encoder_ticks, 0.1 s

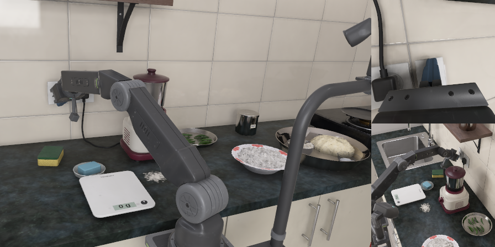R joints -19 53 47 1 26 -2, 714 199 171, 76 27 -59, -34 94 0, 0. Camera -583 371 551, 83 -45 -33, -44 -89 8
1830,2652,2585,2063,2344,2030,0

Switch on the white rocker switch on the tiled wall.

1830,2629,2619,2063,2342,2029,0
